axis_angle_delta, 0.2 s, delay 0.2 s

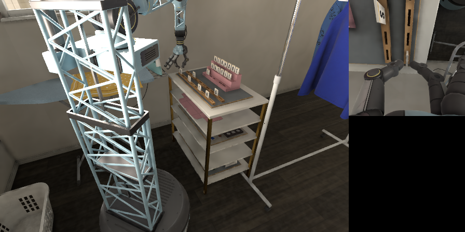R 884 100 93, 0 0 -100, -73 68 0, 15, tips 0 -20 176, 30 125 157, 0 18 178, -30 125 157. Base. Camera -605 -570 709, 73 37 -57, 42 -90 -4

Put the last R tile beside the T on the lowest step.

position: -0.1 0.0 -1.5; gripper: 1.0; thumb: 0.0 0.3 0.0; index: 0.0 0.0 0.0; middle: 0.0 -0.4 -0.1; ring: 0.0 0.0 0.0
base: 0.0 0.0 0.0
